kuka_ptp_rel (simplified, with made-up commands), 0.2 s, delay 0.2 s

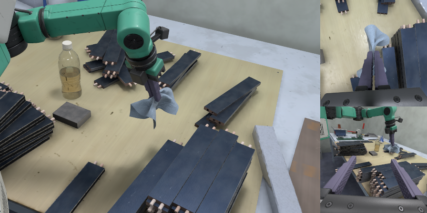R joints 35 60 -45 89 -27 79 -98, 410 -103 292, -16 98 -7, 99 17 4, 80. L joints 88 75 -76 97 -106 86 58, 496 336 231, 35 17 -92, 57 -82 7, 3. Torso joints 777. Camera 183 -310 755, 36 70 -61, 91 -40 8

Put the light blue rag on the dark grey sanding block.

L: PTP_REL {A1 -0.61, A2 5.09, A3 0.53, A4 1.12, A5 0.04, A6 0.74, A7 4.14}
L: GRIP(5.7)
